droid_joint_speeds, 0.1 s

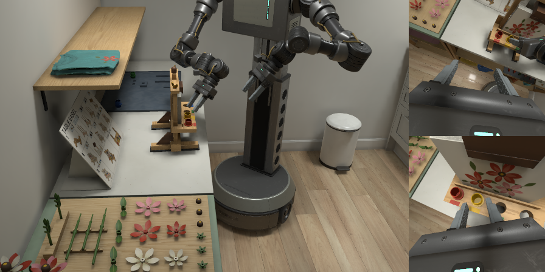R joints 41 7 -67 93 -21 -100 -78, 565 -43 948, 64 -24 -73, -34 -94 1, 40. L joints 58 51 -55 120 -68 -23 -80, 536 220 1074, 46 -43 -78, -67 -74 1, 82. Torso joints 870. Base. Camera 1839 905 1734, -71 -49 -51, -57 82 1

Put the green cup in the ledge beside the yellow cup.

[-0.18, 0.13, 0.18, 0.31, 0.06, -0.06, 0.02, 0.63, 0.01, 0.00, 0.00, 0.02, -0.01, -0.01, 0.02, 0.25, 0.000, 0.000, 0.000, 0.00]
